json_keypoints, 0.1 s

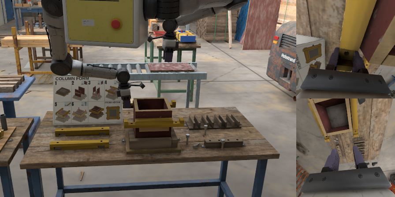R 350 -200 450, -1 5 -100, 95 30 0, 40. L 347 19 169, 4 -12 -99, -95 -31 0, 35. Camera -1210 -423 826, 91 19 -36, 21 -98 2
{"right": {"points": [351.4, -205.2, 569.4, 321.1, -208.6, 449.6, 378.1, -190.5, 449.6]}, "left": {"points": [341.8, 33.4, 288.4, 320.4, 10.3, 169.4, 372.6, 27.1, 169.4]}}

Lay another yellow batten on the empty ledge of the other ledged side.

{"left": {"points": [341.2, 35.7, 288.2, 336.2, 16.5, 169.4, 355.5, 22.7, 169.4]}}
